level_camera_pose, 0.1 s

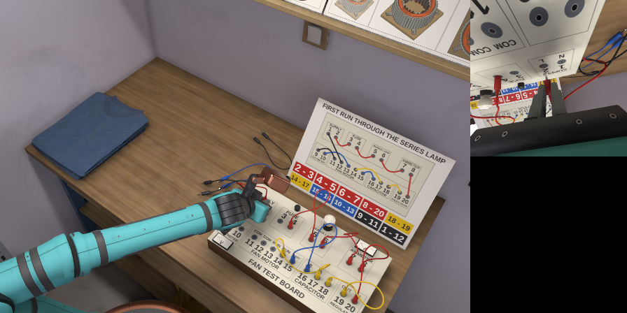R 74 1046 745, 45 67 59, -80 0 61, 10. Camera 1153, 0 75 66, 100 1 0
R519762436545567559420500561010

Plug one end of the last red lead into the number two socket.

R519763436545567559420500561000
